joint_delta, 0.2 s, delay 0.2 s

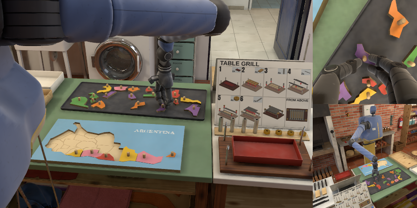R joints 74 52 -99 78 -64 -5 88, 802 -497 838, 3 2 -100, 89 46 4, 14, tips 0 -19 176, 15 18 178, -15 18 178. Torso joints 875. Base. Camera -636 -547 1670, 86 5 -50, 5 -100 -2

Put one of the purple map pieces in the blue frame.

R500501500502501499500492t500504500i500495500m500496500 B500500500
